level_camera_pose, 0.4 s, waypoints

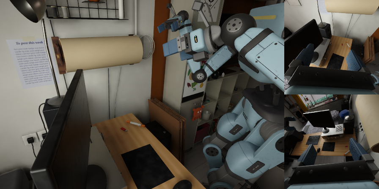R 145 39 1002, -67 37 -64, -64 15 75, 94. L 112 91 508, -73 41 55, 67 27 69, 94. Camera 694, 1 43 90, 100 -1 0
R536510501433537436436515575094 L528523377427541555567527569094

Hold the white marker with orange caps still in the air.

R536514500 L528527377
